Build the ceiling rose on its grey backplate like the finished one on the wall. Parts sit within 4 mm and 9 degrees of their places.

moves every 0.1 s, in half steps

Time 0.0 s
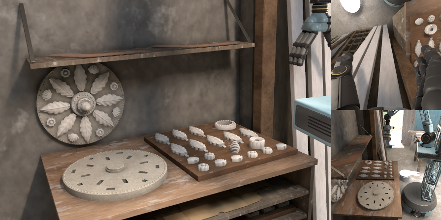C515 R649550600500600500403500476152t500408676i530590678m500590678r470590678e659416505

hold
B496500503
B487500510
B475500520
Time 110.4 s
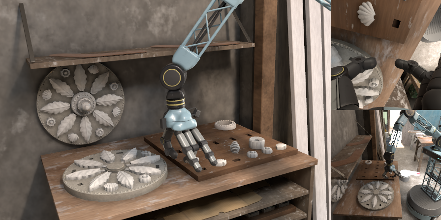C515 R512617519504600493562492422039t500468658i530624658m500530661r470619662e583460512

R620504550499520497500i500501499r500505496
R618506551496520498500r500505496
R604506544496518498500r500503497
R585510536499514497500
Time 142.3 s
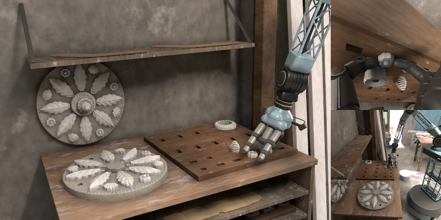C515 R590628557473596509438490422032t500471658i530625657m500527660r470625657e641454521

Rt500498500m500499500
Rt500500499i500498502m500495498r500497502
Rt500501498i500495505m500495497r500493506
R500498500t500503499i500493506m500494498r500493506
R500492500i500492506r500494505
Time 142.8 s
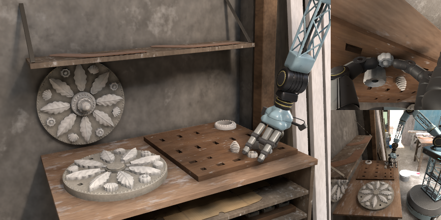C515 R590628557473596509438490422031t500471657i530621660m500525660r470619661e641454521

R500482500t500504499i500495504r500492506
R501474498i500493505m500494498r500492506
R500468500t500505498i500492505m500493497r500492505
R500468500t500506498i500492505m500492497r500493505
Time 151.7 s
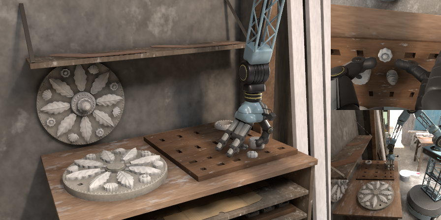C515 R574621549499600500411499454039t500468658i530622659m500530660r470625657e591446504

R500500500
hold
hold
R498500499
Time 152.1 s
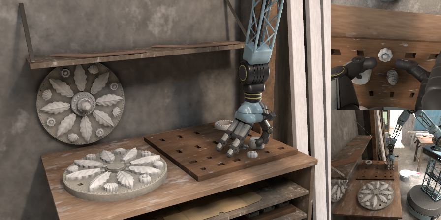C515 R574621549500600500411500454039t500468658i530622659m500530660r470625657e590446504

R498510499
R498518499
R500522500
R502520501
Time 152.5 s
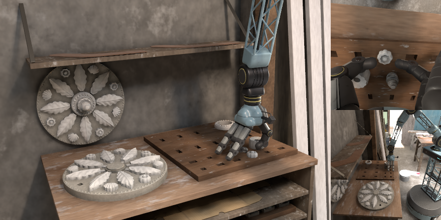C515 R574625549500600500411500454039t500468658i530622659m500530660r470625657e589449506

R503518499
R500514500t500502500i500503498m500498500
R500508500t500505500m500495500
R500504500t500505500
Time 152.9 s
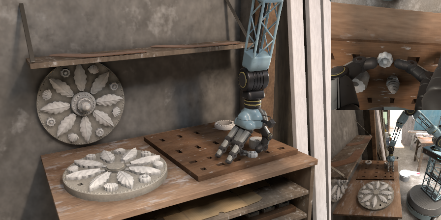C515 R574627549500600500411500454034t500471658i530624658m500527660r470625657e589451508

Rt500504500m500495500
Rt500503500m500495500
Rt500499499m500498499
Rt500501498i500496504m500495497r500498502
R500498500t500504497i500493506m500491496r500493506
R500492500i500493506r500492507
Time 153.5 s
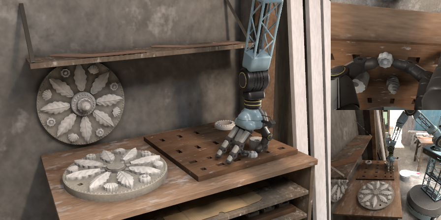C515 R574627549500600500411500454030t500471658i530622660m500524659r470622659e589451508

R500480500t500507498i500492506m500491497r500492507
R500472500t500507497i500492506r500492506
R500468500i500492506m500490496r500492506
R501470498i500492505r500493505e502480483
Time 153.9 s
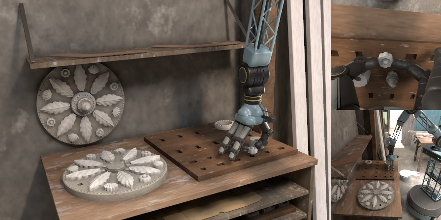C515 R574622549500600500411500454030t500472658i530612667m500525660r470612667e590447505

R500480500i500492505r500494504e499488488
Ri500492505r500498501e498496495
Ri500492505r500498501
Rr500498501
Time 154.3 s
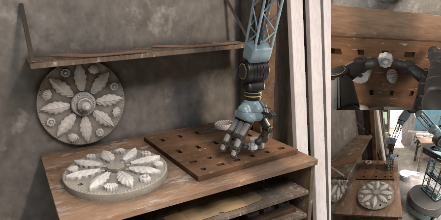C515 R574620549500600500411500454030t500472658i530603673m500525660r470607670e590445503

R498498499i500497501r500496502
R493492496
R483486493i500499500r500496502
R456484485500496500500i500497501r500495502
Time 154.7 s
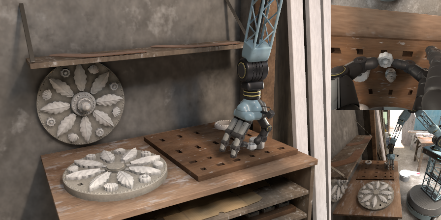C515 R573618548500600500411500454030t500472658i530599674m500525660r470603673e590445502

R425486478500494500500i500496502r500495502
R393488468500492500500i500496502r500495502
R375488463500492500500r500495502e425504453
R366488458500490500500e421508449
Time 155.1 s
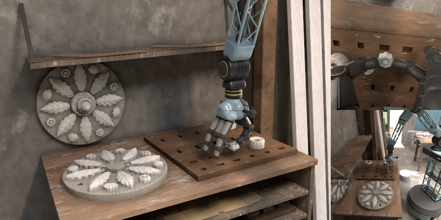C515 R553616542500600500413500450030t500472658i530595676m500525660r470597675e578444494

R363490459500490500500e425512449
R364490457500490500500
R364490457500490500500
R362490456500490500500
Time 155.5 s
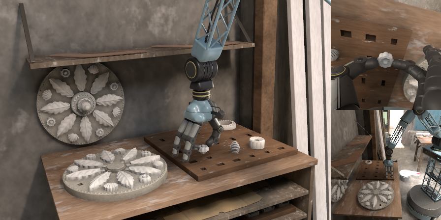C515 R525614533500600500417500444030t500472658i530595677m500525660r470595676e563447484

R362492456500490500500
R364494457500490500500
R365496460501490503500e437534460
R365498460501490503500
